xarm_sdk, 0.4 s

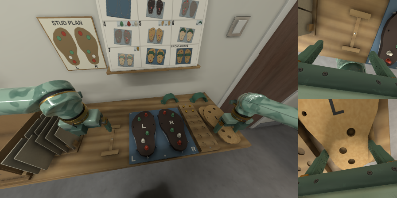R 455 -411 22, -1 -1 -100, 2 -100 1, 93. L 385 222 138, 14 1 -99, 15 -99 1, 110. Base. Head 0 43. Camera 175 0 508, 74 0 -68, 0 -100 0
right.set_servo_cartesian([454.5, -411.1, 21.7, 179.7, 0.3, 1.0])
right.set_gripper_position(720)
left.set_servo_cartesian([385.5, 221.7, 138.3, 179.4, -8.2, 8.4])
left.set_gripper_position(847)
base.move(0.0, 0.0, 0.0)
head.move(0.0, 42.5)

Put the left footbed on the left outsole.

right.set_servo_cartesian([454.9, -411.4, 47.5, 179.8, 0.4, 1.0])
right.set_gripper_position(644)
left.set_servo_cartesian([385.7, 221.6, 138.3, 179.4, -8.2, 8.4])
left.set_gripper_position(850)
base.move(-0.1, -0.1, 0.0)
head.move(-0.1, 42.6)
